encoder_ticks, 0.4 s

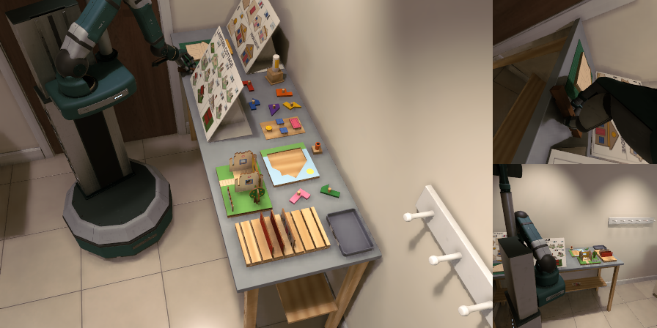R joints -98 44 122 -35 -46, -5 532 798, 38 38 -84, -69 72 1, 11, tips 15 31 125, 21 57 127, 5 58 126. Torso joints 617. Base. Camera 1479 -298 2072, -51 40 -76, 61 79 1
928,2554,3435,1654,1519,11,15,31,125,21,57,127,5,58,126,617,0,0,2048

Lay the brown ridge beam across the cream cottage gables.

929,2539,3440,1668,1517,0,17,54,116,20,42,120,5,51,123,617,0,0,2048
